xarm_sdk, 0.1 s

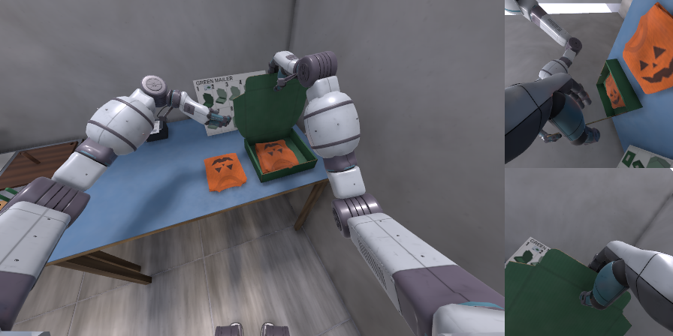R 915 -93 1150, 54 19 -82, 78 26 57, 38, tips 22 28 153, 30 86 155, 6 88 154. L 828 141 1036, 61 -62 -49, 72 69 2, 61, tips 22 -17 153, 30 -99 154, 6 -99 154. Base. Head 0 50. Camera 184 0 1456, 64 0 -77, 0 -100 0
right.set_servo_cartesian([915.2, -93.2, 1149.6, 145.3, -0.1, 108.8])
right.set_gripper_position(274)
right.move_thumb(21.5, 28.5, 153.0)
right.move_index(29.6, 86.4, 154.8)
right.move_middle(5.7, 88.0, 154.2)
left.set_servo_cartesian([828.3, 140.7, 1036.2, 177.2, 60.5, 131.5])
left.set_gripper_position(439)
left.move_thumb(21.6, -17.1, 153.0)
left.move_index(29.6, -98.8, 154.5)
left.move_middle(6.0, -98.9, 154.2)
base.move(0.0, 0.0, 0.0)
head.move(0.1, 50.1)

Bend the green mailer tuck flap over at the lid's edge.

right.set_servo_cartesian([915.2, -93.2, 1149.7, 145.3, -0.1, 108.8])
right.set_gripper_position(224)
right.move_thumb(21.5, 30.7, 153.1)
right.move_index(29.6, 80.4, 154.8)
right.move_middle(5.7, 83.9, 154.2)
left.set_servo_cartesian([828.5, 140.6, 1036.1, 177.2, 60.5, 131.5])
left.set_gripper_position(441)
left.move_thumb(21.7, -16.8, 153.0)
left.move_index(29.6, -99.0, 154.5)
base.move(0.0, 0.2, 0.0)
